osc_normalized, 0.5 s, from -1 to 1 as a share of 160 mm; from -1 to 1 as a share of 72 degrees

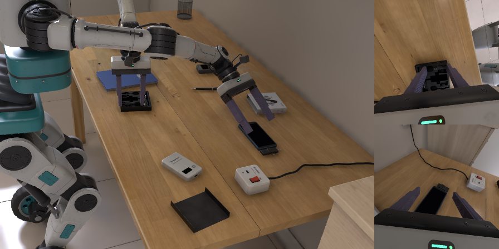R 668 -416 64, 31 -74 -60, -92 -38 0, 108. L 325 -119 30, 0 0 -100, -98 21 0, 65. Base. Camera -45 -1381 817, 35 75 -55, 92 -38 7

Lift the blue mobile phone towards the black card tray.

[-0.014, 0.040, -0.062, 0.000, 0.000, 0.000, -0.69, 0.000, 0.001, 0.076, 0.002, 0.001, 0.000, -0.23, 0.000, 0.000, 0.000]
